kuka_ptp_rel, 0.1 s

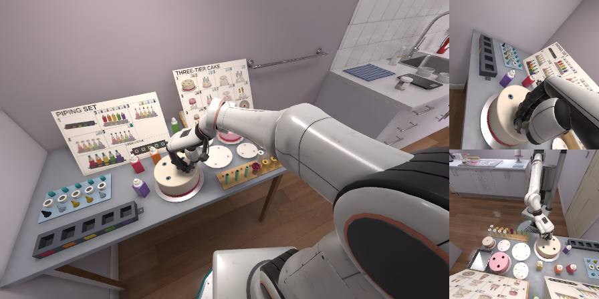R joints -22 -7 123 29 51 -90, 447 282 934, 4 2 -100, 31 95 3, 4, tips 22 53 176, 34 76 178, 9 81 177, -15 61 80, -31 59 72. Torso joints 392. Base. Camera 21 153 1459, 70 -3 -72, -5 -100 0

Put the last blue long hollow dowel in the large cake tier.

PTP_REL {A1 0.01, A2 0.14, A3 0.09, A4 0.23, A5 -0.19, A6 -0.19}
GRIP(0.0)
